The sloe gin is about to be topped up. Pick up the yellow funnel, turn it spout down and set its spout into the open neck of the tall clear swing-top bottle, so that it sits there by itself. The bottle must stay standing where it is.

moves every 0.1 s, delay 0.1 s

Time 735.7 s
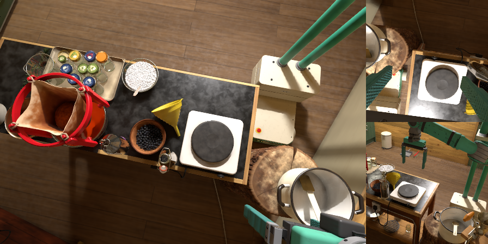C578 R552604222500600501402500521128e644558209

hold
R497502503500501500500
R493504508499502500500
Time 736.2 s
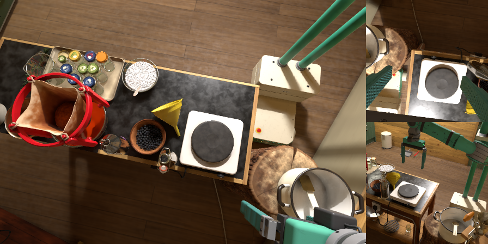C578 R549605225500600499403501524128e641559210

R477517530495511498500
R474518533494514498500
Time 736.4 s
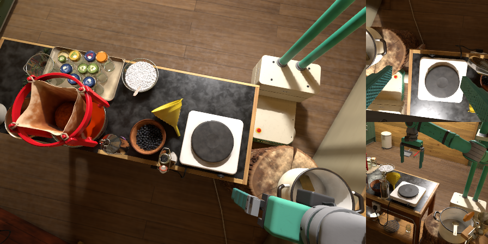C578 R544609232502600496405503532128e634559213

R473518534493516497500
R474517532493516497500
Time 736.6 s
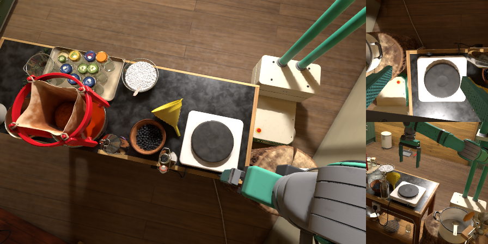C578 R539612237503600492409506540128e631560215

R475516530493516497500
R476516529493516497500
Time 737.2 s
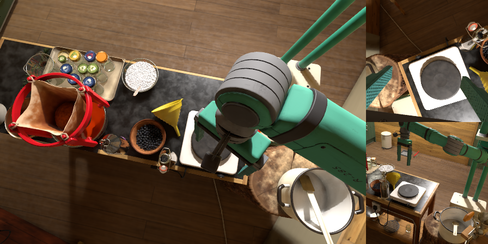C578 R524623257504597475429520568128e609563229

R473517532493516497500
R472518535494516498500
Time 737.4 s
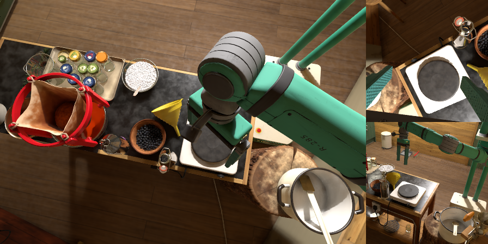C578 R517627266502595468441527576128e598565239

R474516532495513499500
R478513527496509499500
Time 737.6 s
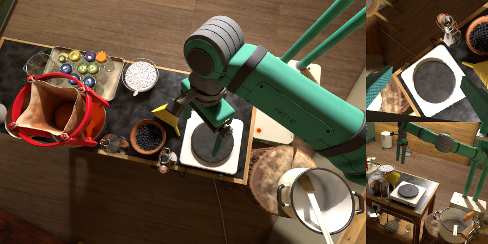C578 R511631273500593464449531581128e592567246

R484510519497506499500
R490506511
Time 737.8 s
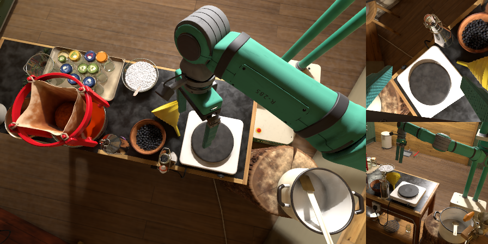C578 R507634278499592462454534582128e588569251

R496503505500502501500
R499501502500501501500
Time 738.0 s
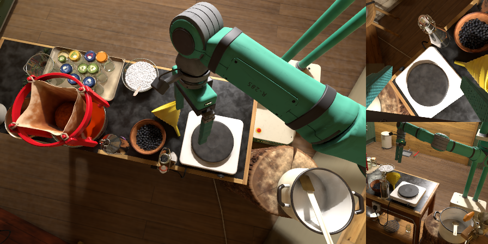C578 R506634279499592462454534582128e588569252

hold
hold
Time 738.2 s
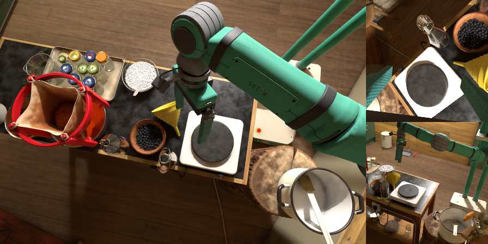C578 R506634279498592461455534583128e588569252

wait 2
R497505505499501500496
R494510510497501500484
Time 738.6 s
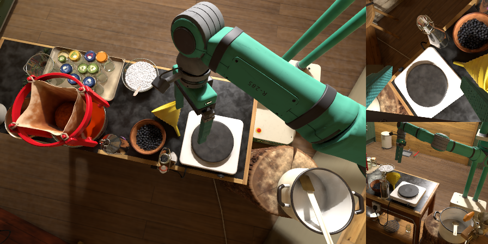C578 R506635280498592461455534583125e587570253

R490516519494503500500
R487520525492504500480
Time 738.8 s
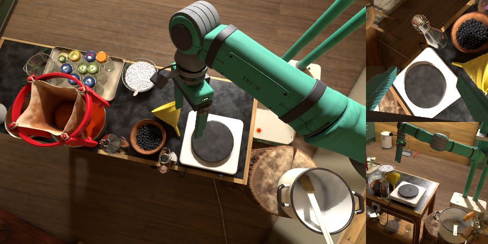C578 R504638283497590457456537582112e584571257

R483523532489505500500
R482523534486507500480
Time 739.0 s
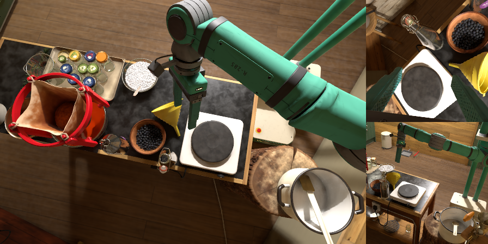C578 R501642288497588453458542581092e582573261

R481523536485508501500
R481523535485508501484
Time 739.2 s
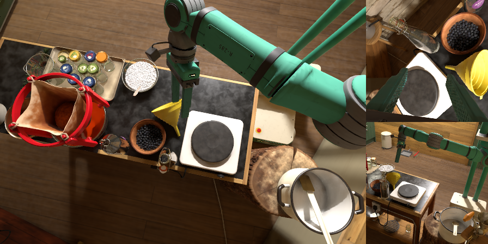C578 R497648298493581442464552577072e575578277

R481525533484508501500
R482528530484508501494
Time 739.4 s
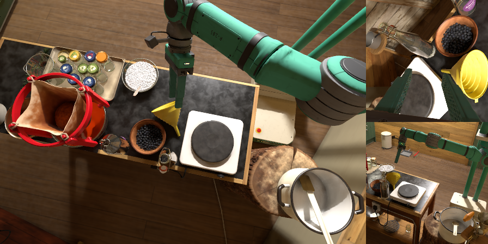C578 R493654305489574433468561572056e572583289

R482533525485507501500
R483536519487507501500
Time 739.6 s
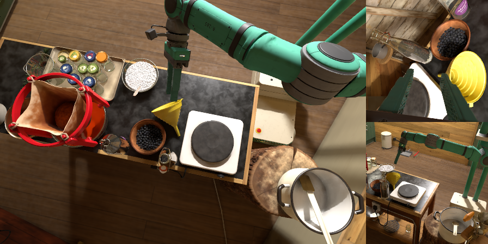C578 R489661310485566426471569567050e570590301

R487534512490505501500
R490529506494504501500
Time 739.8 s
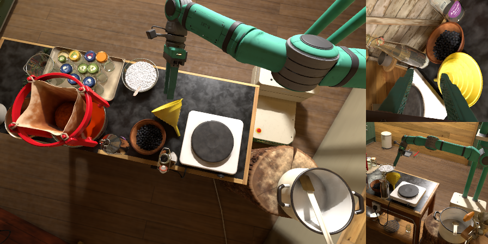C578 R486668312483560422473574562050e569598309

R493521504497503501500
R496512501498502501500
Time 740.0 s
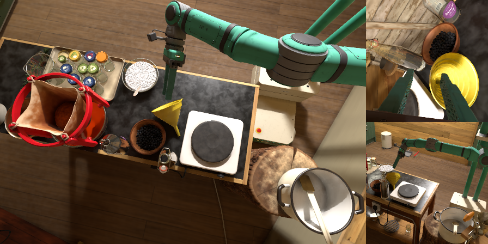C578 R484673313481557420474575560050e569602312

R498505503
R500501500
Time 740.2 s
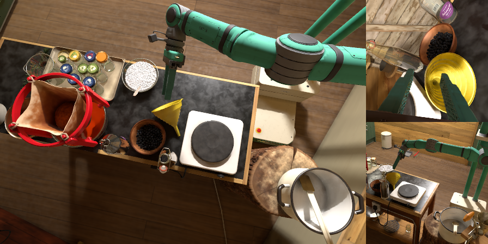C578 R484675315479556420474576560050e569603313

R500500497
R500500496
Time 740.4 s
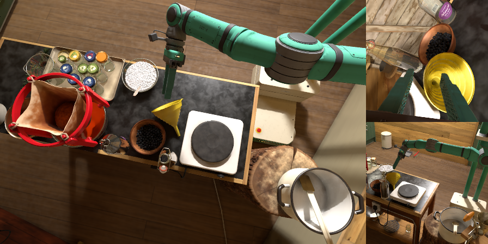C578 R484675315480556420474576560050e569603313

R500500497
R500501497500500500496
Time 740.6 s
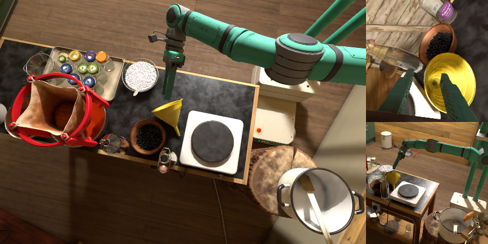C578 R484675314480557420474576560050e569603313

R501505492
R501511484500500499490
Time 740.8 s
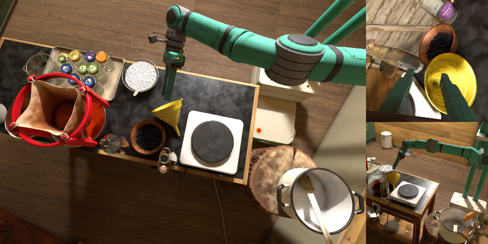C578 R484676312480557420474576560046e569603311

R502515479
R502516479
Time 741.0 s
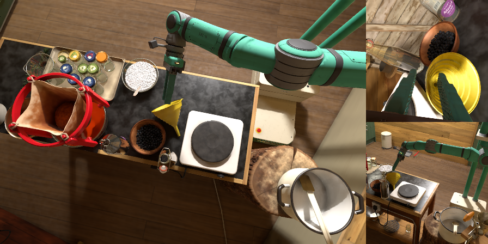C578 R484678309480557420475576560040e569603310

R502514483
R501510488
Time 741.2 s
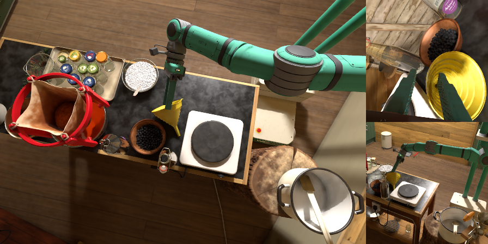C578 R485682304480557420475576560040e569605305

R501505494
hold
